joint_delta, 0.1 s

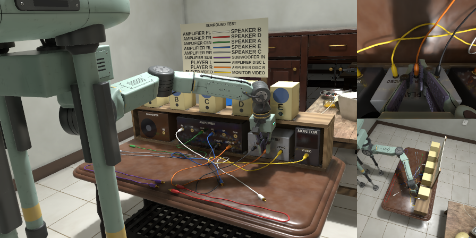R joints -4 95 105 71 -87 -71 -62, 821 -320 69, 23 -2 -97, 12 99 0, 10. Torso joints 394. Base. Camera -380 -588 562, 85 45 -28, 45 -89 -8

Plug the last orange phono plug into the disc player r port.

R502498498489505507507490 B500500500
